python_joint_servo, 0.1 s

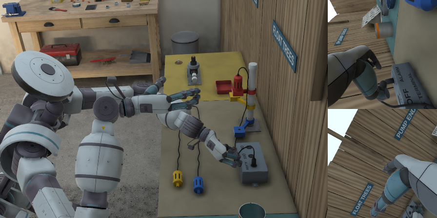R joints 103 62 -20 132 47 -74 139, 667 -255 582, 70 72 3, 72 -69 -6, 119, tips 21 -14 152, 30 130 154, 6 130 155. L joints 109 29 -78 96 28 -33 -18, 929 -89 115, 90 -2 -43, -3 99 -11, 25, tips 24 -26 135, 25 -89 135, 9 -54 89. Torso joints 298. Base. Camera 597 -1403 1211, 1 85 -53, 100 -6 -7
right.servo_j([1.804, 1.083, -0.352, 2.311, 0.826, -1.291, 2.422])
right.gripper.move(0.119)
right.move_thumb(0.021, -0.014, 0.152)
right.move_index(0.030, 0.130, 0.154)
right.move_middle(0.006, 0.130, 0.155)
left.servo_j([1.899, 0.511, -1.362, 1.673, 0.485, -0.569, -0.315])
left.gripper.move(0.025)
left.move_thumb(0.024, -0.026, 0.135)
left.move_index(0.025, -0.089, 0.135)
left.move_middle(0.009, -0.054, 0.089)
torso.move(0.298)
base.move(0.000, 0.000, 0.000)

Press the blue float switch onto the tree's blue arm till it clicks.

right.servo_j([1.803, 1.083, -0.353, 2.312, 0.825, -1.291, 2.423])
left.servo_j([1.877, 0.545, -1.317, 1.826, 0.446, -0.715, -0.217])
left.gripper.move(0.034)
left.move_thumb(0.022, -0.021, 0.139)
left.move_index(0.023, -0.096, 0.140)
left.move_middle(0.009, -0.054, 0.092)
